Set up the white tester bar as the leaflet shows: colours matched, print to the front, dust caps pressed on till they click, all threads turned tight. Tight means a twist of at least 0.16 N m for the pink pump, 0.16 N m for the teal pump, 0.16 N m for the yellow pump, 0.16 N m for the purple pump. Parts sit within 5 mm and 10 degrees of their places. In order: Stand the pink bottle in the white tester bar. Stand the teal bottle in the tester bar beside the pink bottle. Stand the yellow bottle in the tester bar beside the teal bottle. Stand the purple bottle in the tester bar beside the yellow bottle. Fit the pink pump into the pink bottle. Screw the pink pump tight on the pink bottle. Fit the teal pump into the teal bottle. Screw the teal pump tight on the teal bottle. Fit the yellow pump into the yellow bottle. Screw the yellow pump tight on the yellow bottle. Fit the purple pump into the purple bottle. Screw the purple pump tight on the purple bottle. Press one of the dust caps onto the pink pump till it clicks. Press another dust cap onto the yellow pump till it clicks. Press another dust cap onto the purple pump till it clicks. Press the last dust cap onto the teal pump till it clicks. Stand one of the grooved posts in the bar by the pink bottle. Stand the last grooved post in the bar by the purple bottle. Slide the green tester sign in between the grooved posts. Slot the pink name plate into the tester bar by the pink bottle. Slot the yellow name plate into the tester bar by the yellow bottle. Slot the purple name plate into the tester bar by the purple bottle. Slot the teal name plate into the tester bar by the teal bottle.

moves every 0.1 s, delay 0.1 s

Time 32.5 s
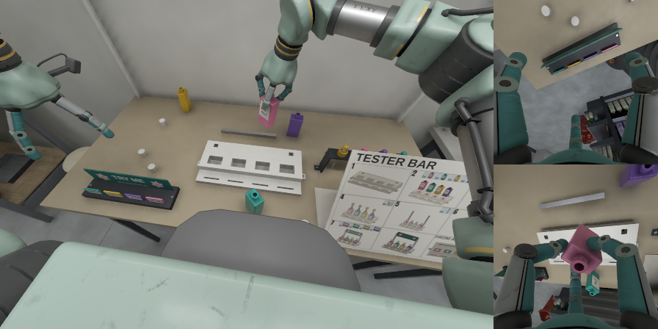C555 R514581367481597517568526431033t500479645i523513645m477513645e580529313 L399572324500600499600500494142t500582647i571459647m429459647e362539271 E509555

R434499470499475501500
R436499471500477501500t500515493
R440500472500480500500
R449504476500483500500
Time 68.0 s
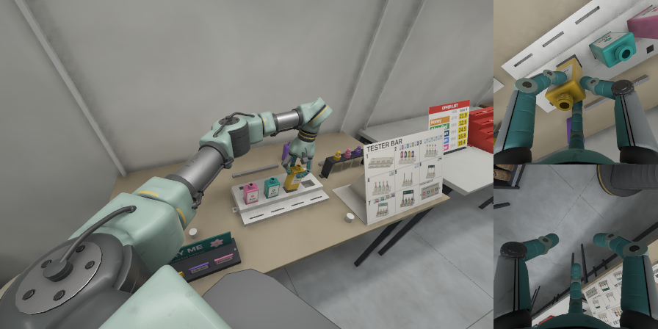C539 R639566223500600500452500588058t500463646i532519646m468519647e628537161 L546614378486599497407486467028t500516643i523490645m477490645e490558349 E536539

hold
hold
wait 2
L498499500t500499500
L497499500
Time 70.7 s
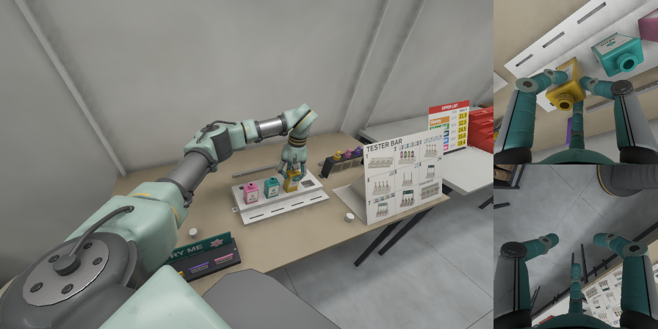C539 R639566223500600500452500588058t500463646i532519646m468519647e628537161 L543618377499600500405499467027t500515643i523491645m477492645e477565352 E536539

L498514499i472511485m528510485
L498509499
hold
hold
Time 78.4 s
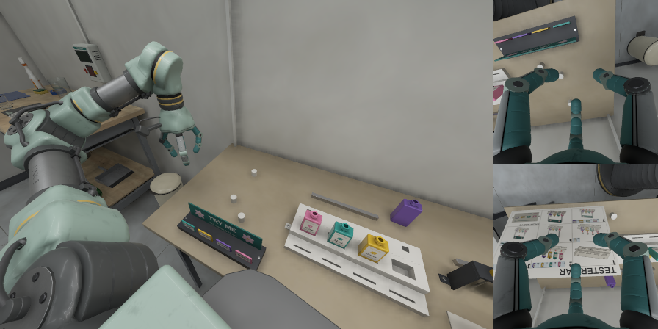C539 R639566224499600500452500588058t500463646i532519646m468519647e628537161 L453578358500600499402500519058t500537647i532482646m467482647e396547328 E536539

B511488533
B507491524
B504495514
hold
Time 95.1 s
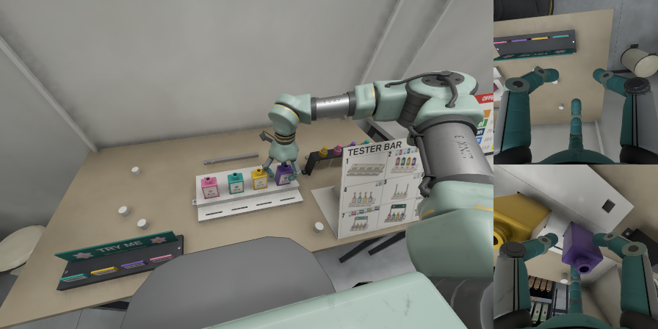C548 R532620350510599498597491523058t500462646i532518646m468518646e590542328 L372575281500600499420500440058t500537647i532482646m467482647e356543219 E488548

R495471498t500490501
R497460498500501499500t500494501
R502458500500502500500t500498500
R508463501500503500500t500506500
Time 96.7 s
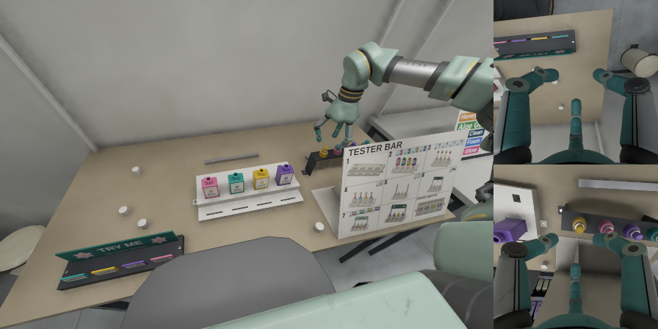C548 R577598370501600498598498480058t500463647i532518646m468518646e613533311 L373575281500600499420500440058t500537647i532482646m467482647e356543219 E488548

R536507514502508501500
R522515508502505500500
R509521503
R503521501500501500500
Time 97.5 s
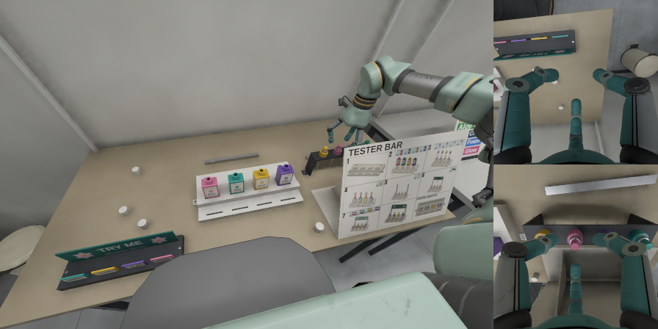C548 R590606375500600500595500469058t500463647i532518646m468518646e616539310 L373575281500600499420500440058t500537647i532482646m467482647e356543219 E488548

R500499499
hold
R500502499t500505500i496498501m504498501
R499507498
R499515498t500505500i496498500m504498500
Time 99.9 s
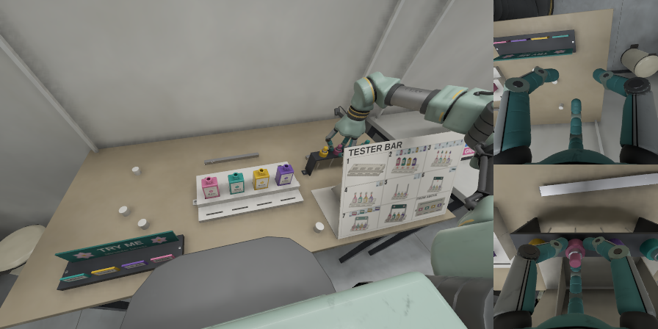C548 R590616375500600500595500469027t500478647i518510648m481511648e616544311 L373575281500600499420500440058t500537647i532482646m467482647e356543219 E488548

R500498499t500514494i483490490m517490491
R500492499t500513494i484491491
R500482499
R500466499e498481498
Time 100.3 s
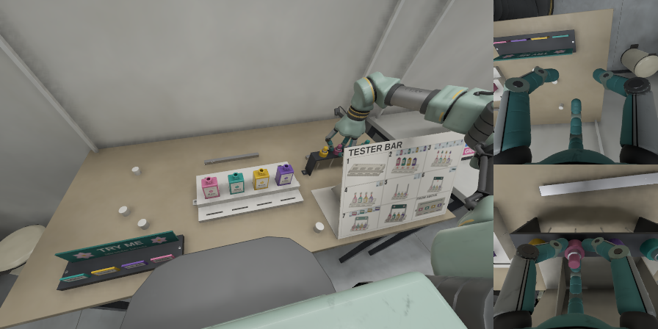C548 R590616375500600500595500469024t500479646i516509646m482510646e616544310 L373575281500600499420500440058t500537647i532482646m467482647e356543219 E488548

R500451498
R499437499500499500500
R499433498500498500500
R496438498500495500500
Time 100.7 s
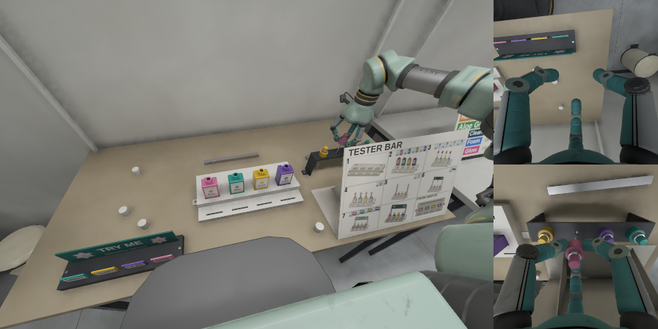C548 R590600375500600500595500470024t500479646i516510646m482510646e616536309 L373575281500600499420500440058t500537647i532482646m467482647e356543219 E488548

R493448496500492500500
R487457495500489499500
R481463493500488499500
R474471491499487500500
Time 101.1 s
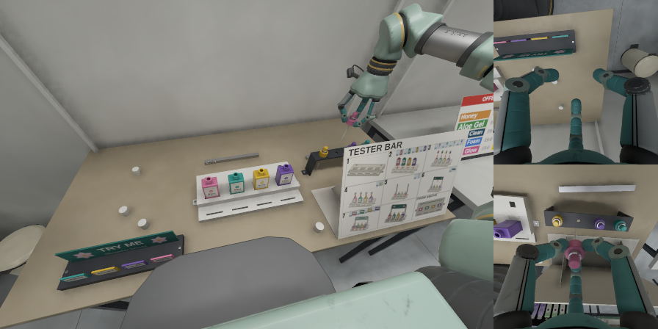C548 R588580374500600501598500478024t500479646i516510646m482510646e614525308 L373575281500600499420500440058t500537647i532482646m467482647e356543219 E488548

R468477488499486500500
R458484485500482500500
R449489482500478500500
R439494480500473500500i485490491m516490491
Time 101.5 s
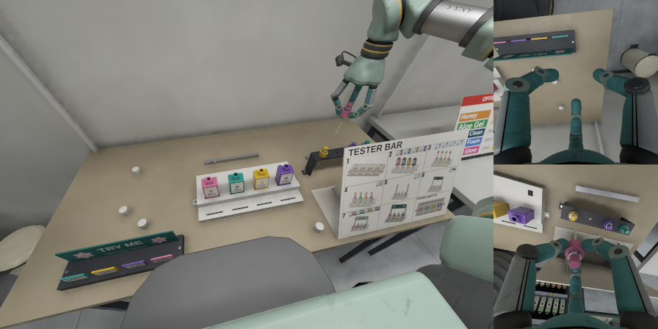C548 R576571370500600500600500497024t500479646i516510646m482510646e610520309 L373575281500600499420500440058t500537647i532482646m467482647e356543219 E488548

R433497478499469500500
R429499476500466501500
R429499476500464501500
R429499476500463501500
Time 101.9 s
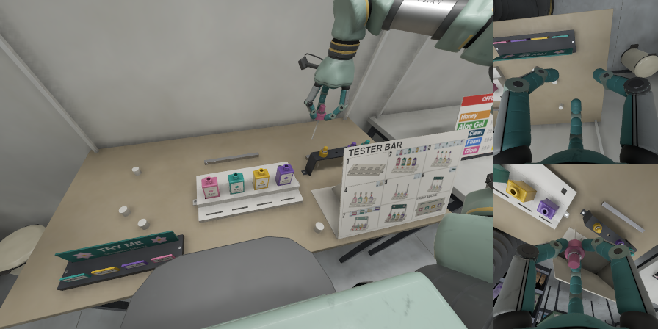C548 R552569363501600500594499534024t500479646i516509646m482510646e602516314 L373575281500600499420500440058t500537647i532482646m467482647e356543219 E488548

R429499476499463501500
R429499476499463501500
R430499476500463501500
R430499476500463501500i485491492m515489492
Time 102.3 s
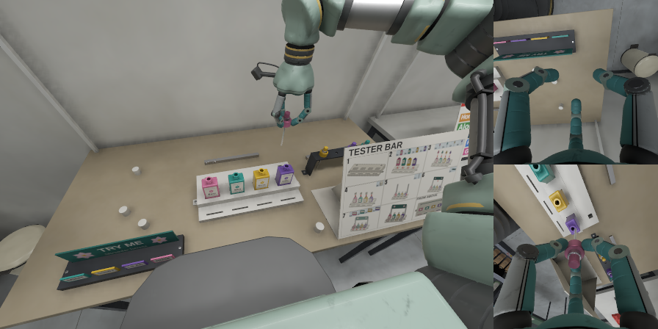C548 R528569355500600500572500570024t500479646i516509646m482510646e587513321 L373575281500600499420500440058t500537647i532482646m467482647e356543219 E488548

R430499476500464501500
R430499476500466501500
R430499476500468501500
R433499477500472500500
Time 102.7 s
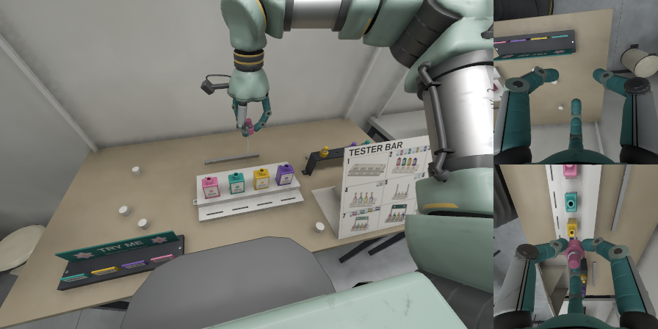C548 R499569346500600500527500596024t500479646i516509646m482510646e566511325 L373575281500600499420500440058t500537647i532482646m467482647e357543219 E488548

R439500479500476500500
R452506483500481501500
R466515488500485501500
R482528493500488501500
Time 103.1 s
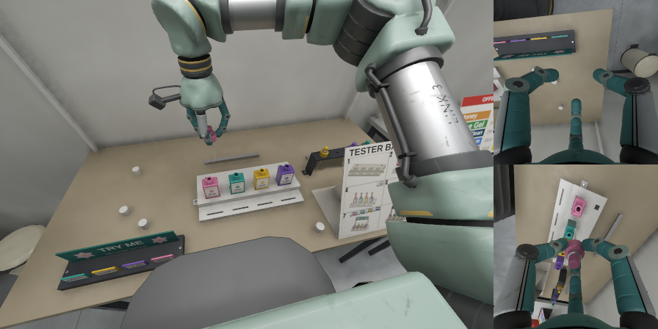C548 R475570338501600500494500600024t500479646i516509646m482510646e545510326 L373575281500600499420500440058t500537647i532482646m467482647e357543219 E488548

R493538496500489501500
R499538498500492501500
R501529499
R501516499
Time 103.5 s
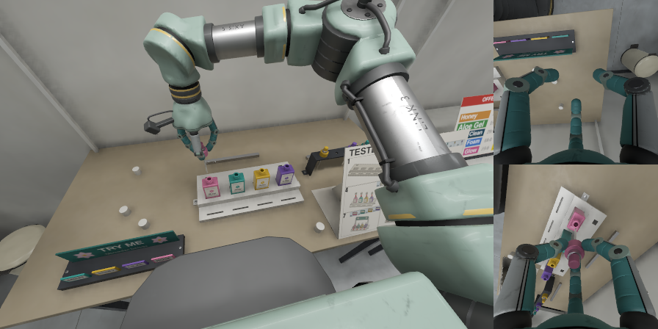C548 R470583336500600499480501598024t500479646i516509646m482510646e540518328 L373575281500600499420500440058t500537647i532482646m467482647e357543219 E488548

hold
hold
hold
hold
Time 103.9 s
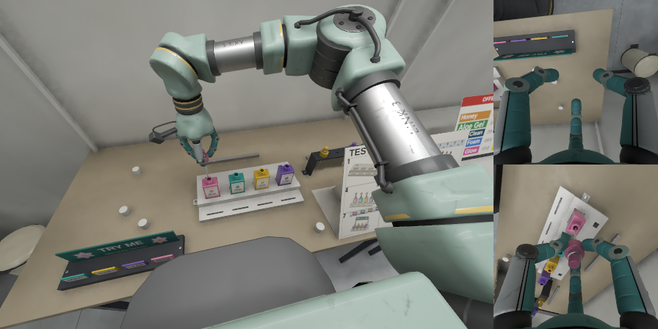C548 R470587336500600499479500598024t500479646i516509646m482510646e540520330 L373575281500600499420500440058t500537647i532482646m467482647e357543219 E488548

hold
hold
R502498499
hold
Ri486490492
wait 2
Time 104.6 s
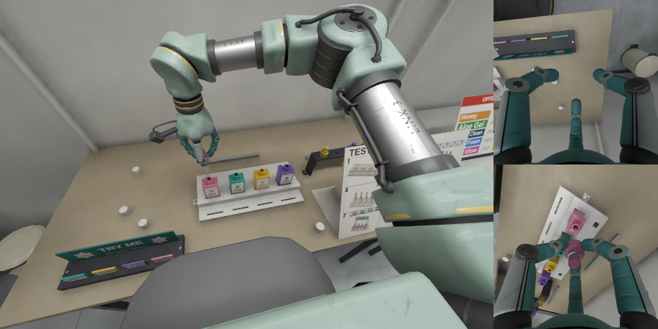C548 R470587336500600499479500598024t500479646i516509646m482510646e540520330 L373575281500600499420500440058t500537647i532482646m467482647e357543219 E488548

R501500500
R501503500499500499500
R501506500
R501510499
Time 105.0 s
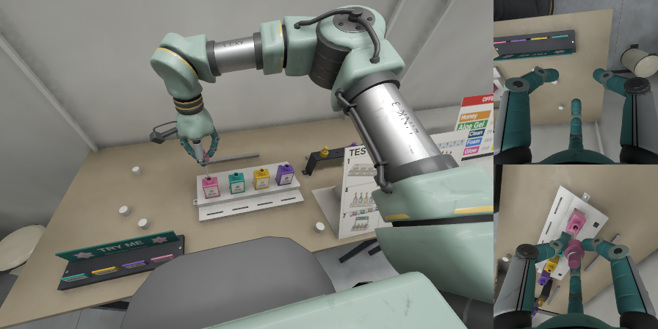C548 R470588337501600499479501598024t500479646i516509646m482510646e540520330 L373575281500600499420500440058t500537647i532482646m467482647e357543219 E488548

R501519499
R502530499
R502539499
R502540499
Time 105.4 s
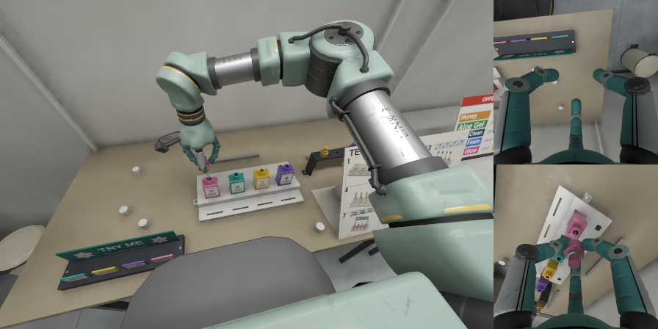C548 R470596337501600498479502598024t500479646i516509646m482510646e539525331 L373575281500600499420500440058t500537647i532482646m467482647e357543219 E488548

R501532499
R501522499
R501510499
hold
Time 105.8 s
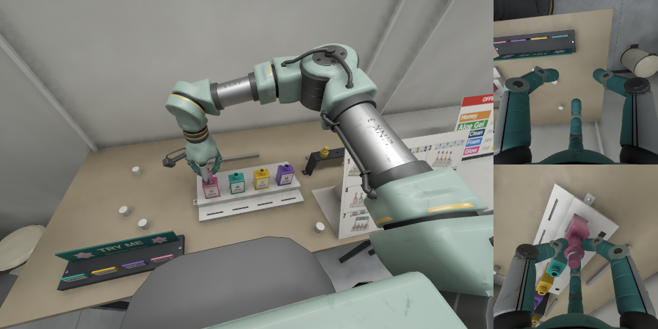C548 R470608337501600498479502598024t500479646i516509646m482510646e538533333 L373575281500600499420500440058t500537647i532482646m467482647e357543219 E488548

hold
R502500499501500501500
R502501499
R501503499
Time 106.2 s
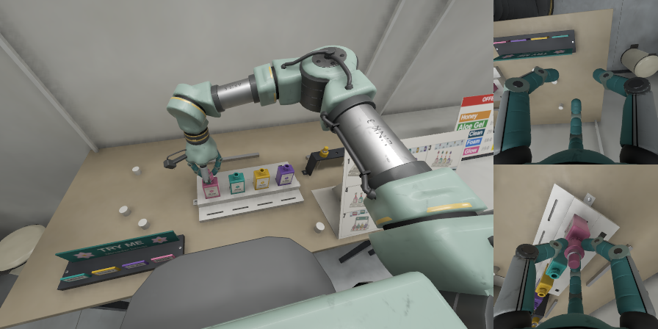C548 R470609337500600499479501598024t500479646i516509646m482510646e539534333 L373575281500600499420500440058t500537647i532482646m467482647e357543219 E488548

R501504499
R501505499
R501504499t499514494i486491493
R501502499
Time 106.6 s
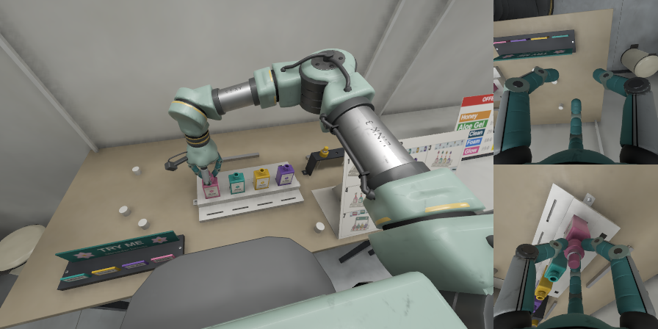C548 R470611337500600499479501598024t500479646i516509646m482510646e539535333 L373575281500600499420500440058t500537647i532482646m467482647e357543219 E488548

hold
hold
R502500499500516501500
R502500500500532501500
R502501500500548500500
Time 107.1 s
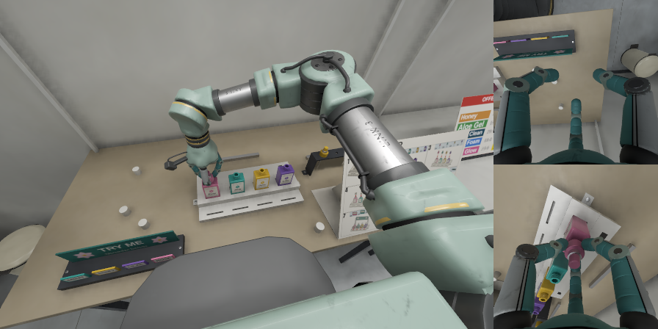C548 R470611337499600499490501599024t500479646i517508647m482510646e539535334 L373575281500600499420500440058t500537647i532482646m467482647e357543219 E488548

R502501500500555500500
R502501500500559500500
R502501500500560500500
R502501500500561500500e501513502
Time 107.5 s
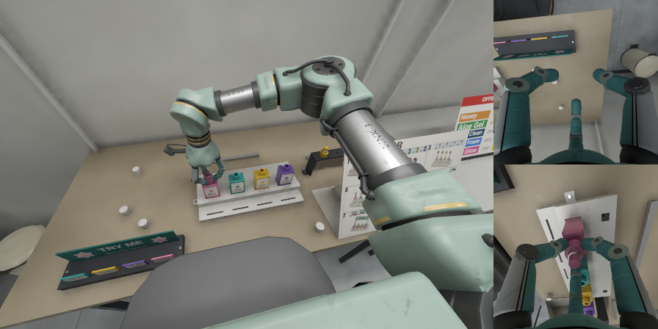C548 R470611337499600500555501583024t500479646i517508647m482510646e540538334 L373575282500600499420500440058t500537647i532482646m467482647e357543219 E488548

R502501499500561500500
R502501499500561500500t499514494i486493493m515488492
R502501499500561500500
R502501499500561500500
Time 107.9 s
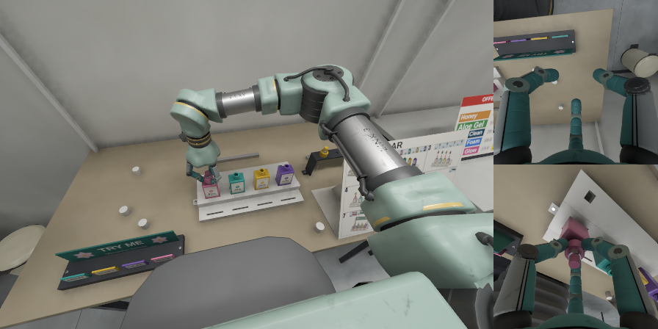C548 R470611337499600500598501521024t500479646i517509647m482510646e540541335 L373575282500600499420500440058t500537647i532482646m467482647e357543219 E488548

R502501499500560500500e500515501
R502501500501560500500
R502501499500561500500
R502500499500561500500
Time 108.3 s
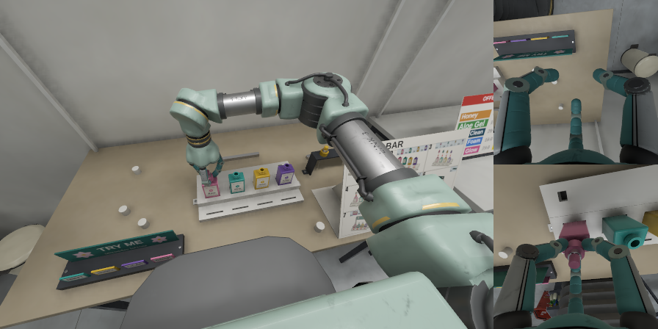C548 R470610337499600501585501448024t500479646i517509647m482510646e541545335 L373574281500600499420500440058t500537647i532482646m467482647e357543219 E488548

R502501499500561500500e498517501
R502501499500560499500
R502501499500561500500
R501501499500561500500
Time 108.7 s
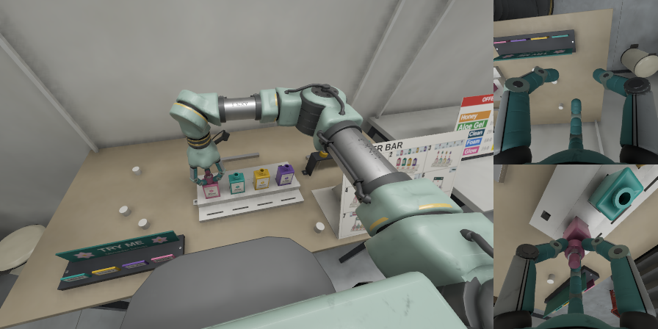C548 R471611337500600500525500403024t500479646i517509647m482510646e541551336 L373575282500600499420500440058t500537647i532482646m467482647e357543219 E488548

R502501498500561500500
R501501499500560499500
R501501499500560499500
R501501499500561500500e495520498
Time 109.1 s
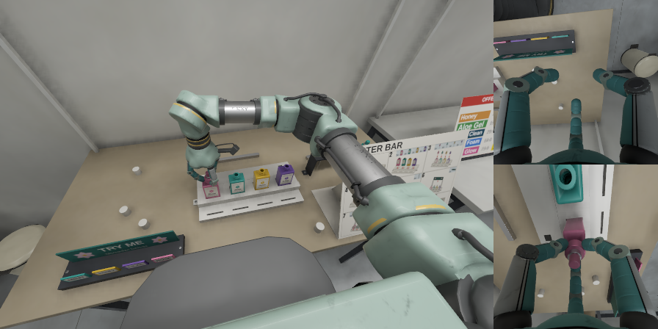C548 R470611336501600500451501413024t500479646i517509647m482510646e541556335 L373575281500600499420500440058t500537647i532482646m467482647e357543219 E488548

R502501499500560500500
R502501499500556500500
R501501500500548500500
R501501500500531500500
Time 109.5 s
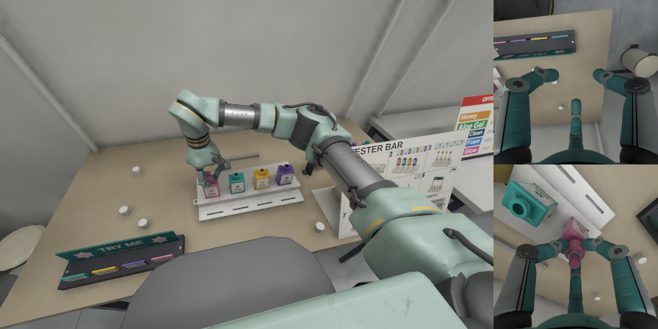C548 R470611336501600500405500468024t500479646i517509647m482510646e540562335 L373575282500600499420500440058t500537647i532482646m467482647e357543219 E488548

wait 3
Rt499511496i489494495m511490494
Rt500504498i496498498m504497498
Rt500499500i501500500m499500500
Rt500498500i502501500m498501500
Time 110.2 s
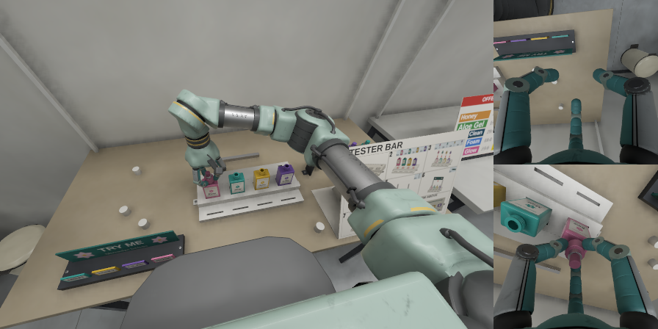C548 R470611336500600499401500487026t500479646i518509647m482511646e539564335 L373575282500600499420500440058t500537647i532482646m467482647e357543219 E488548

Rt500497500i502501500m497501500
R502500499t500496500i503502500m497502500
Rt500496500i506504500m496502500
Ri504503500
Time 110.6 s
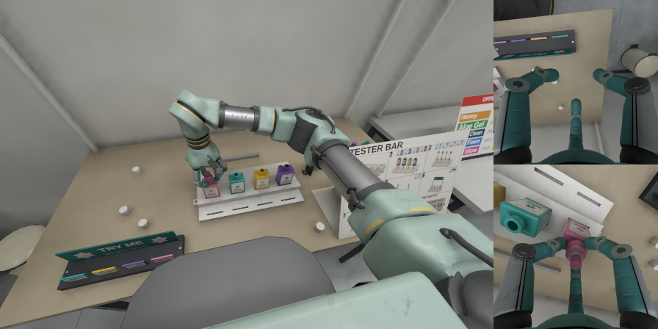C548 R470612336501600499401501487032t500475646i520511647m479512647e539564334 L373575281500600499420500440058t500537647i532482646m467482647e357543219 E488548

Rm498501500
Rt500499500
R501498499500498500500
R501497500500484500500
R501495500501468501500
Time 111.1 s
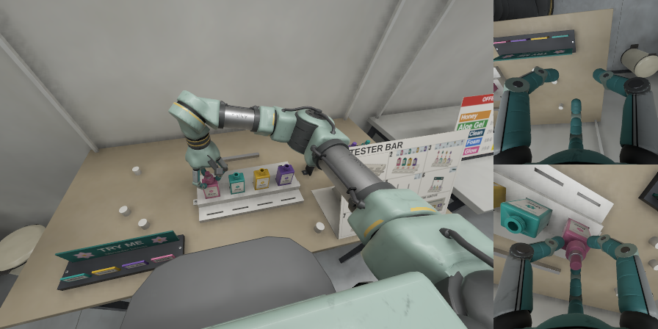C548 R470612336501600499401501487039t500472646i524514647m476514647e540564334 L373575281500600499420500440058t500537647i532482646m467482647e357543219 E488548

R502495500500453501500
R502497500500446501500
R502498500500442500500e500487501
R501499499500441500500
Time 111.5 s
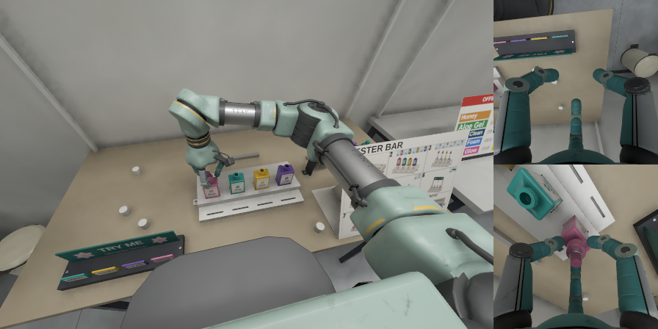C548 R470611337500600500421500439040t500472646i524514647m476514647e541559335 L373575281500600499420500440058t500537647i532482646m467482647e357543219 E488548

R501499499500440500500
R501499499500440500500
R502498499500440500500
R502498499500441500500
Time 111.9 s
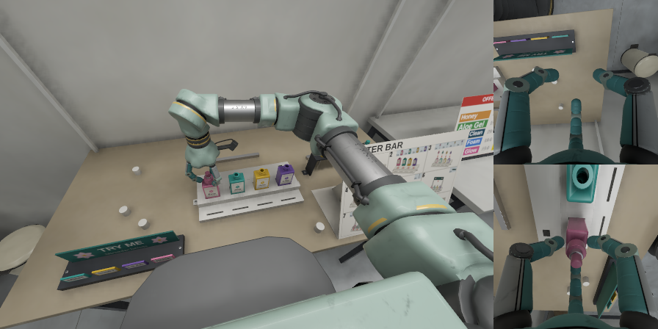C548 R470611337500600500475500403040t500472646i524514647m476514647e541554335 L373575281500600499420500440058t500537647i532482646m467482647e357543219 E488548

R501498499500441500500
R501499499500440500500
R501499499500440500500
R501499499499440500500e498491499
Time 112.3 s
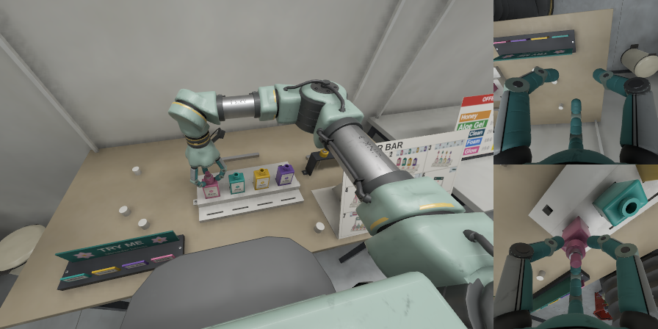C548 R470611337501600500558500418040t500472646i524514647m476514647e540548335 L373575281500600499420500440058t500537647i532482646m467482647e357543219 E488548

R501498499499441500500
R502498499500441501500
R502498499500440501500
R502499499500440500500
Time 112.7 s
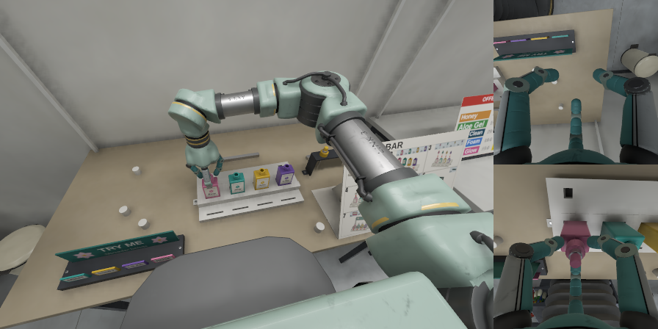C548 R470611337501600500596499472040t500472646i524514647m476514647e540543335 L373575281500600499420500440058t500537647i532482646m467482647e357543219 E488548

R501499500500440500500
R501499500500440500500
R501499499500440500500
R501498499500441500500
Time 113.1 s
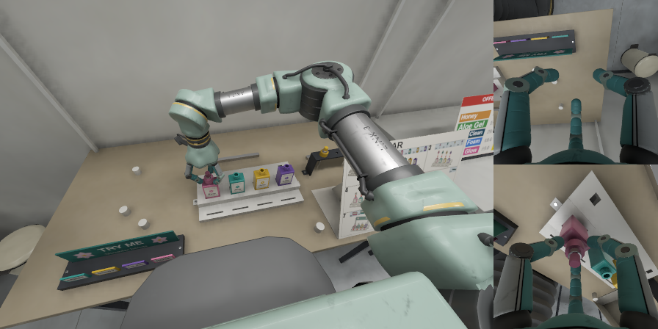C548 R470611337500600500584500555040t500472646i524514647m476514647e540539334 L373575281500600499420500440058t500537647i532482646m467482647e357543219 E488548

R501499499500441500500e497496499
R501498499500441500500
R502499499500445500500
R502499499500453500500
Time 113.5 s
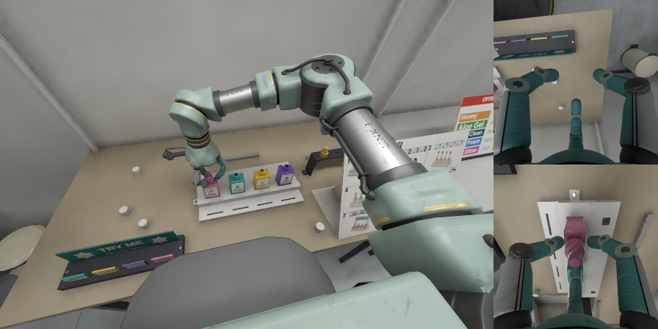C548 R470611337500600500523500597040t500472646i524514647m476514647e539537334 L373575281500600499420500440058t500537647i532482646m467482647e357543219 E488548

R501499499499470500500
hold
R501498499500497500500
hold
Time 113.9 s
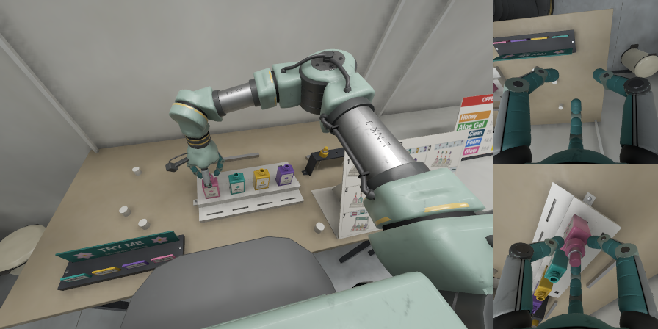C548 R470611337500600500480500598040t500472646i524514647m476514647e539535333 L373575281500600499420500440058t500537647i532482646m467482647e357543219 E488548

hold
Rt500504500i496498500m504498500
Ri495497500
Rt500504500i495497500m504498500
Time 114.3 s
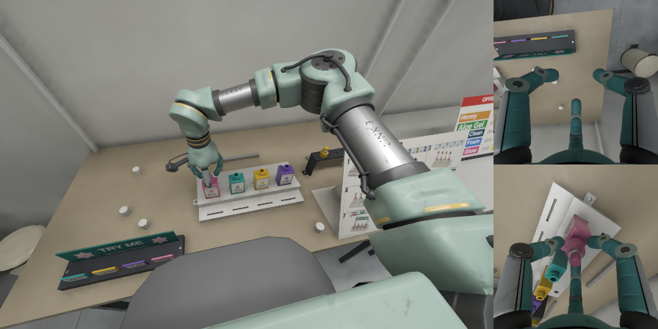C548 R470611337500600500479500598038t500473646i523513647m477513647e539535333 L373575281500600499420500440058t500537647i532482646m467482647e357543219 E488548

Rt500504500i495497499m504497500
Rt500504500i495497499m504497500
Rt500499500i499500500m504497500
Rt500503499i496498498m504498498
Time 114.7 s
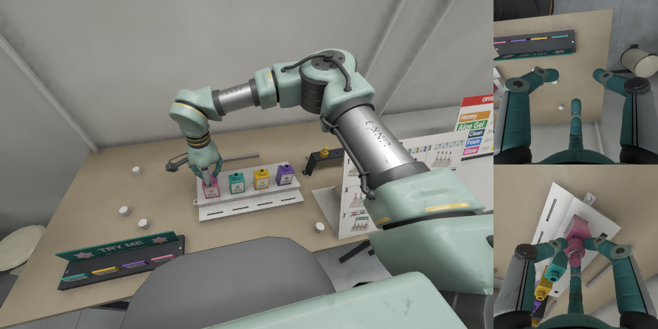C548 R470611337500600500479500598028t500477647i519510647m481510647e539535333 L373575281500600499420500440058t500537647i532482646m467482647e357543219 E488548

Rt500510496i488493494m511494494
Rt500513495i484491492m514492492
hold
R501499499500503500500
R501499499500516500500
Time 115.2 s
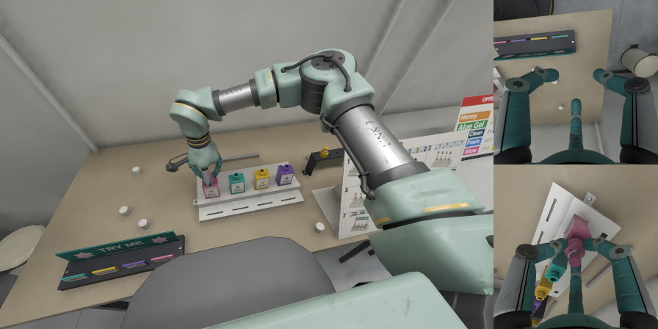C548 R470611337500600500479500598025t500479646i517510646m483510646e539535333 L373575281500600499420500440058t500537647i532482646m467482647e357543219 E488548

R501500499500532500500
R502500499500547500500
R502499499501555500500
R501499499501558500500
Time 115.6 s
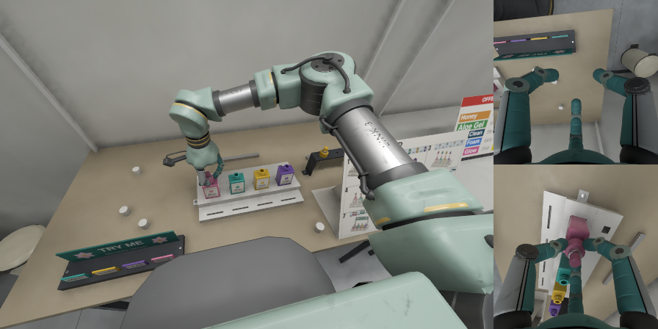C548 R470611337501600500513500599025t500479646i517510646m483510646e539536334 L373575281500600499420500440058t500537647i532482646m467482647e357543219 E488548

R501500499500559500500t500512495i485490492m513492493
R501499499500560501500t500514494i483489491m515491492e500513502
R501499499500560501500t500515493i482488489m517489490
R502500499501560500500t500516493i481487489m518489490
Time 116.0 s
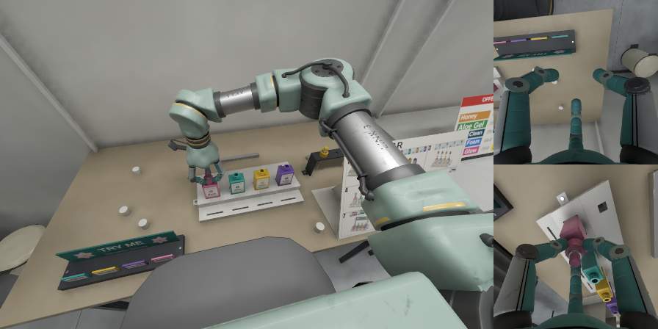C548 R470611337500600500577500564024t500479646i517510646m484510646e540539334 L373575281500600499420500440058t500537647i532482646m467482647e357543219 E488548

R502500500500560500500
R501499499500560500500m517489490
R501499500500560500500e498515501
R501499499500560500500
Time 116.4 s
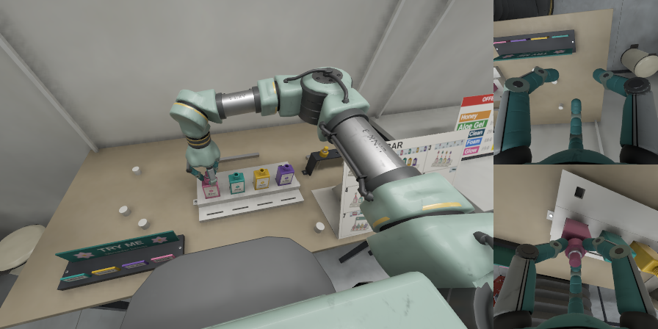C548 R470611337500600500600500492024t500479646i517510646m484509646e541543335 L373575281500600499420500440058t500537647i532482646m467482647e357543219 E488548

R501500499500560500500
R501499499500560500500
R501500499500560500500
R502500499500560500500
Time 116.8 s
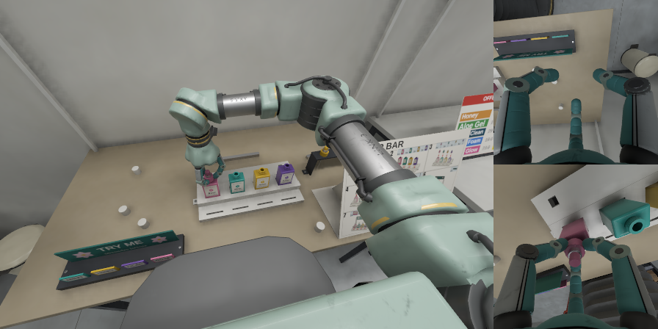C548 R470610337500600500566500425024t500479646i517510646m484509646e541547335 L373574281500600499420500440058t500537647i532482646m467482647e357543219 E488548

R502499499500560500500e498517500 Le499500502
R501500499500560500500
R501500499500560500500
R501500499500559500500
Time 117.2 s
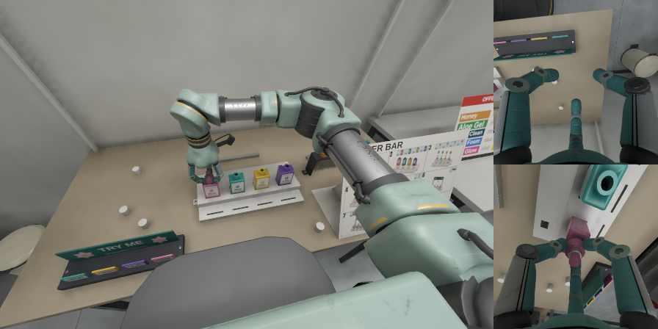C548 R470612337500600500495500400024t500479646i517510646m484509646e541554335 L373575281500600499420500440058t500537647i532482646m467482647e357544219 E488548

R501500499500559500500
R501500499500560500500
R501500500500559500500
R502500500500555500500
